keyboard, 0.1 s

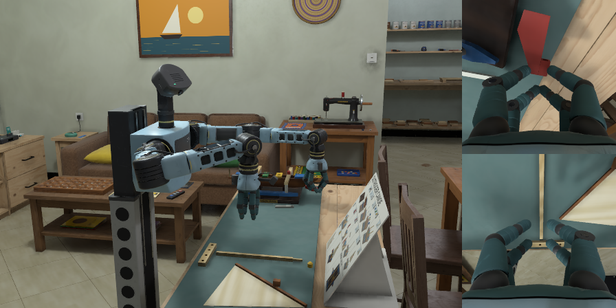R 47 528 1435, 0 100 1, -23 1 -97, 23, tips 19 -19 131, 19 19 131, -19 20 131, -19 -20 131. L 350 612 1945, 0 100 0, 99 0 17, 23, tips 19 19 131, 19 -20 131, -19 -4 131, -19 7 131. Base. Camera 687, 0 23 97, 100 2 0

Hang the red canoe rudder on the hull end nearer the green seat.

L> a13 s13 e7 x15 index 0 0 -1 ring 0 0 -1
